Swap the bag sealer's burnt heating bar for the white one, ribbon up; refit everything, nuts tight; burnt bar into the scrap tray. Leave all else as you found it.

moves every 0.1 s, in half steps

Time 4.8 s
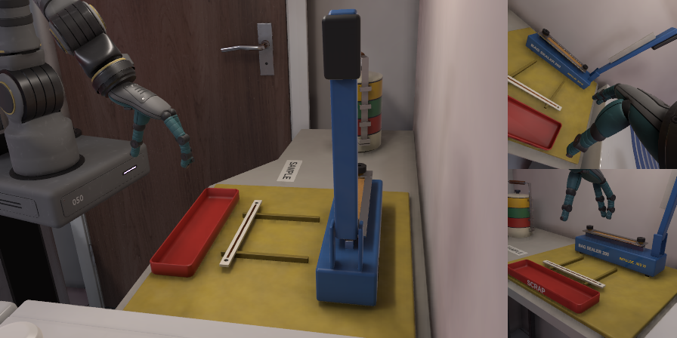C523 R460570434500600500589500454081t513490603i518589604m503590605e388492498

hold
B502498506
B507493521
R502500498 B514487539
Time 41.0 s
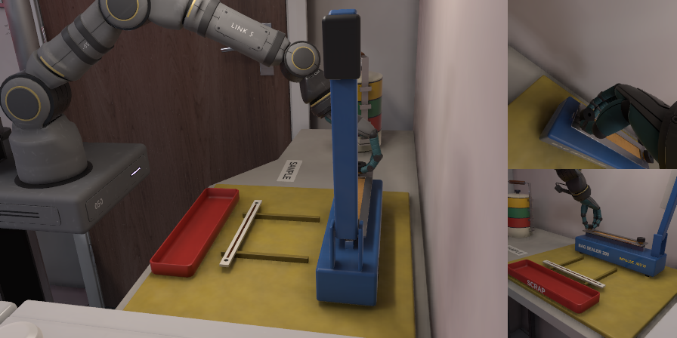C523 R542595471498600500594502465016t513526603i517557605m503553603e445517484

R502498502502356498500t504534482i499474489m501490496
R502496502504360497500t503529486i500477491m501491497
R502494500506368497500t505524490i499482494m501494498
R500494498506396497500t508517495i497488497m501496499
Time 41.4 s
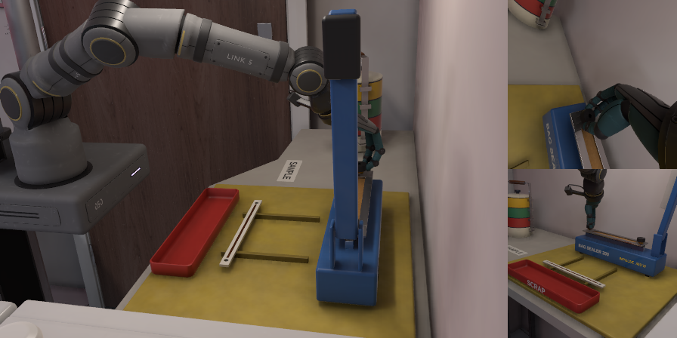C523 R542594471499600498590502544016t507526603i519555605m503554604e444530460

R500496498504436499500t508512497i498492498m501498499
Rt506509498i498494499m500499500
Rt504506499i499495499m501500500
Rt502505499i499497499m500501500
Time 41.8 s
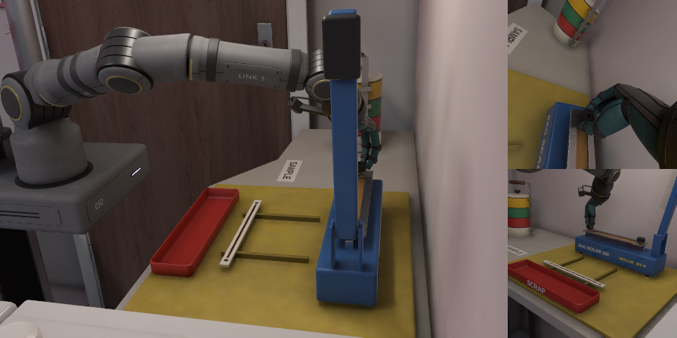C523 R542594471500600499574501567019t512524604i518557605m503554605e447538459

R498498500502500500500t502504499
Rt502505499i500495499m500499500
Rt502509498i500492498m500497499
R498498500500508500500i500493498
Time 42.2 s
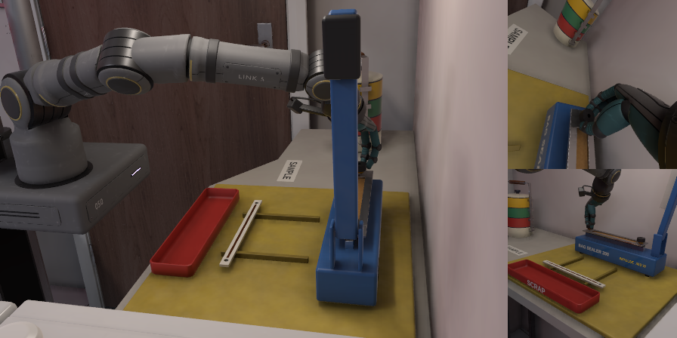C523 R542594471500600500574500568020t512523604i518557605m503555605e447539459

R498498500500540500500t501503499i500498499m500499499
R498498502500580500500t500499500i499501500m500501500e466420505
R496502503500614502500t501499500i499503500m500503500
R496504501500632500500t501498500i499503500m500503500
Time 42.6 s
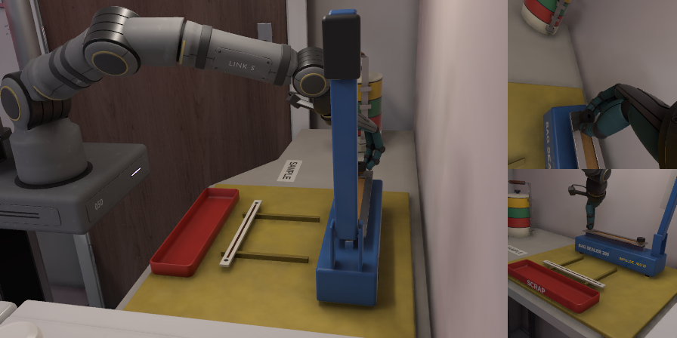C523 R542594471499600500589501545022t511522604i517557605m503556604e443528461

R498502498500640500500t501498500i500503500m500503500
R499494494500642498500t500497500i500503500m500503500
R501488492497644496500m500503500
R503488493495644497500t501503500i501501500m500501500
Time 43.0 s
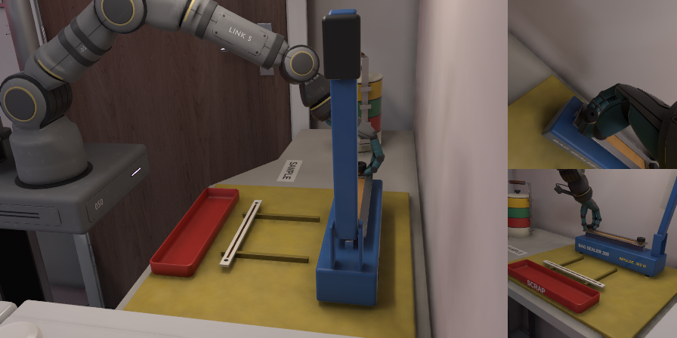C523 R541596472497600502594503467028t512520604i517561605m503560605e445518485

R505488495493638497500i501499500
R504490499493624497500t502510498i500494499m500497500
R500494502495584497500t502515496i500490498m500495499
R498496502498544498500t503520493i499488497m500493498
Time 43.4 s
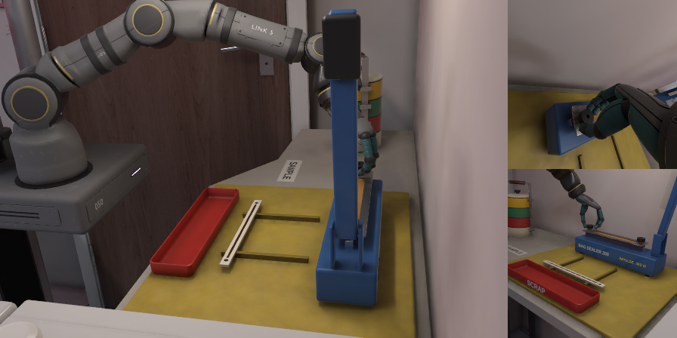C523 R542594471499600501545501411025t511522604i518558605m503560605e452530498

R500494500t504519494
R502492498498498500500t504518494i499490497m500496499
R501490496498462500500t505517495i500489497
R501492496500422500500
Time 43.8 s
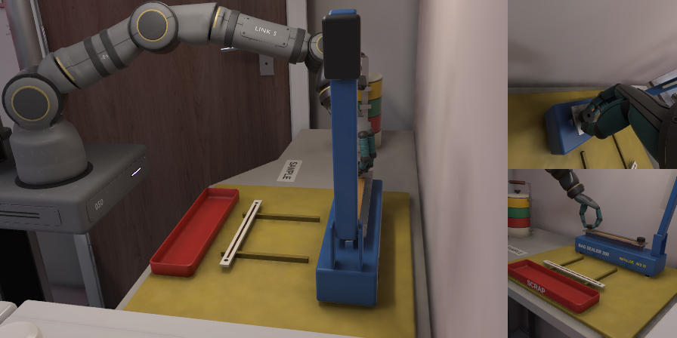C523 R542594472500600500539500408018t510525604i517556604m503554603e452530499

R499492496500388500500t505518494
R500494498502368500500
R500496500502360500500
R500496502502356500500t503519494i499487497m501497500e471492340
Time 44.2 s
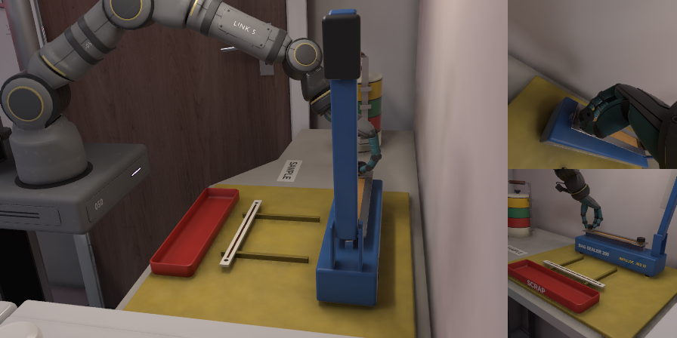C523 R542594471498600501584502446017t512525604i518557605m503554603e445518487

R502496502500356498500
R502492502501358496500t503517495i499485496
R502490502503364495500
R502492500506378497500
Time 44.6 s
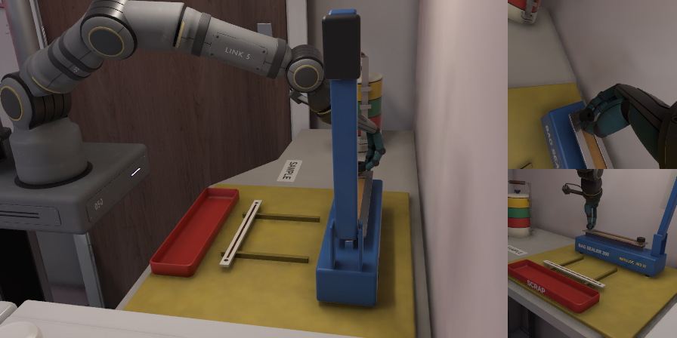C523 R542594471499600498594502535018t510525604i518557605m504554604e443527462

R500494500506416497500
R498494500504456499500
R496494503i499488496
hold
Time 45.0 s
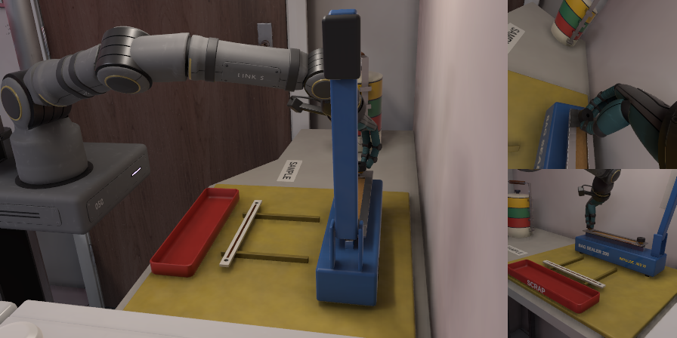C523 R542594471500600500575500566017t511525604i518556605m504553604e447538459

Rt503517495i499489497m500498499
Rt503516495
R496496503500500500500t502508498i500494499m500499500
R496500503t501500500i500499500m500499500
R498502502500520500500t500499500i500501500m500501500
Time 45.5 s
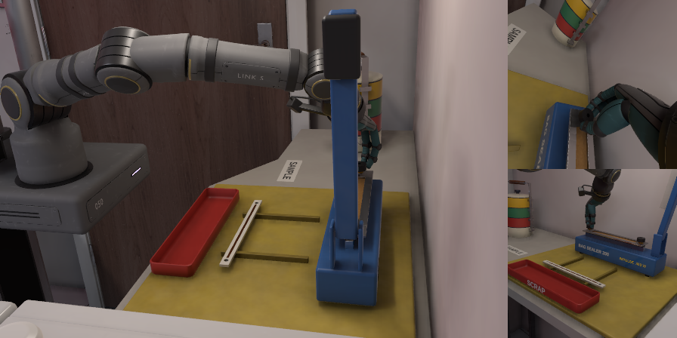C523 R542594471500600500575500567019t511524605i517558606m504554605e447538459

R498502502500556502500t500498500i500501500m500501500
R496502503498594502500t500498500i500502500m500503500
R496504503498622502500t501498500i500503500m500503500
R496504501500636500500t502495500i500504500m500505500
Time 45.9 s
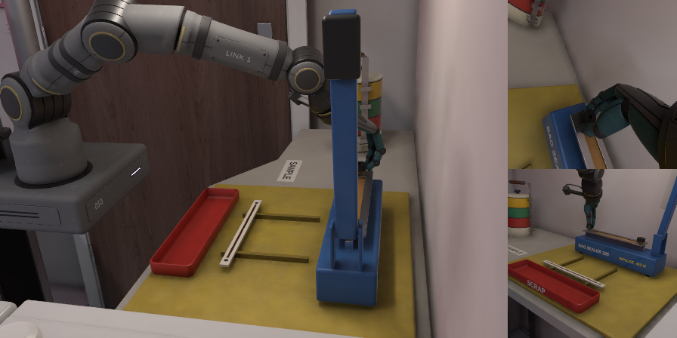C523 R542595472498600499598502519025t511521605i517560606m503557605e443525463

R497500496500642498500i500502499m500505500
R499492492499644496500m500504501
R503488491497646496500t501499500m500502500
R505486495495642497500t501507499i500496500m500496500e536552614
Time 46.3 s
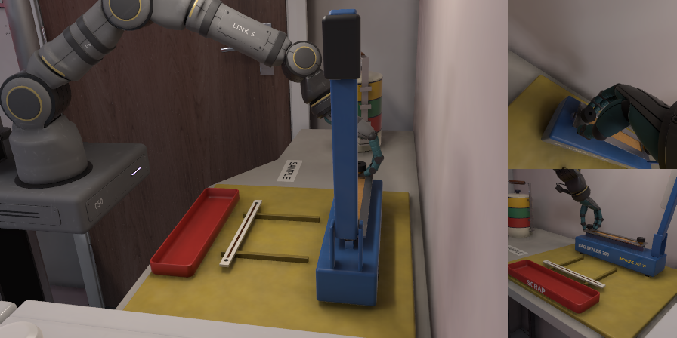C523 R542595471498600502580503441032t512517605i517561605m503562605e446518488

R504488497495634497500t501507500i500497501m500495500
R500492500493606497500i500497501m500495500
R498496500496564499500t500499500i500496500m500495500
R500496500t501502500i500499500m500499500
